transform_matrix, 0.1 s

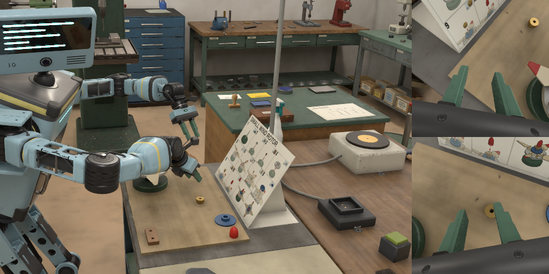R 607 -39 124, 41 48 -78, 76 -65 0, 37. L 598 247 166, 41 -48 -77, -76 -64 0, 35. Base. Camera 610 -1607 933, 2 92 -38, 100 -1 3
right matrix: 0.500 0.764 0.408 0.607 0.596 -0.645 0.478 -0.039 0.628 0.004 -0.778 0.124; gripper: 0.037
left matrix: 0.499 -0.764 0.408 0.598 -0.592 -0.645 -0.484 0.247 0.633 0.000 -0.774 0.166; gripper: 0.035
base: 0.000 0.000 0.000

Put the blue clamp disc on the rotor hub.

right matrix: 0.617 0.599 0.510 0.638 0.461 -0.800 0.382 -0.076 0.637 -0.001 -0.771 0.115; gripper: 0.039
